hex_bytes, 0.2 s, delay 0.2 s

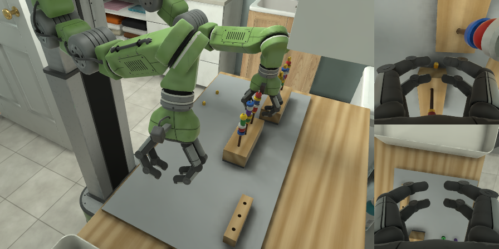R -34 440 361, -10 94 -32, -95 0 31, 24, tips 18 -21 130, 18 20 131, -18 20 130, -18 -20 130. L 250 581 760, 0 100 1, 89 0 -45, 19, tips 18 17 131, 18 -18 131, -18 -17 130, -18 17 130. Base. Camera 649, 0 64 77, 100 0 0

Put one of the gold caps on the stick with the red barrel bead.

800800800800800800CE78008008008008008008008008008008008008098048BF800800800DAA800800800800800800800800800800800800800800800
